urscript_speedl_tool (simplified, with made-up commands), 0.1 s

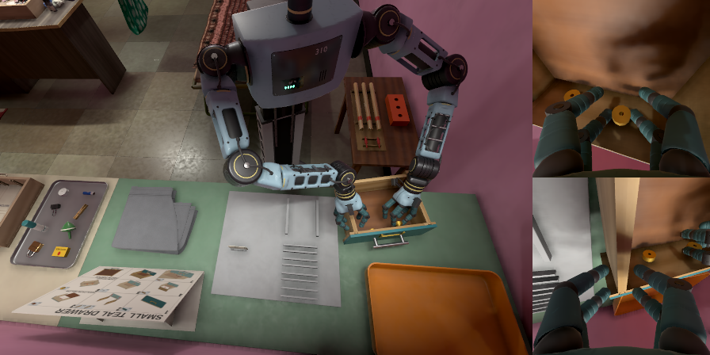R 254 832 260, 30 86 -41, 95 -28 11, 32, tips 18 -24 131, 19 24 131, -19 24 131, -19 -24 131. L 430 884 285, -17 86 -49, 96 26 11, 46, tips 19 31 131, 19 -31 131, -19 -19 134, -19 19 134. Base. Camera 947, -5 88 47, 100 6 0

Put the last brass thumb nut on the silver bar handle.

right: speedl(in_tool([0.015, -0.011, 0.040, 0.00, 0.00, 0.00]), a=5)
right: rq_move(182)
right: set_thumb([0.000, 0.000, 0.000])
right: set_index([0.000, 0.000, 0.000])
right: set_middle([0.000, 0.000, 0.000])
right: set_ring([0.000, 0.000, 0.000])
left: speedl(in_tool([0.001, 0.005, 0.007, 0.00, 0.00, 0.00]), a=5)
left: rq_move(150)
left: set_thumb([0.000, 0.000, 0.000])
left: set_index([0.000, 0.000, 0.000])
left: set_middle([0.000, 0.000, 0.000])
left: set_ring([0.000, 0.000, 0.000])
set_base([0.000, 0.000, 0.00])
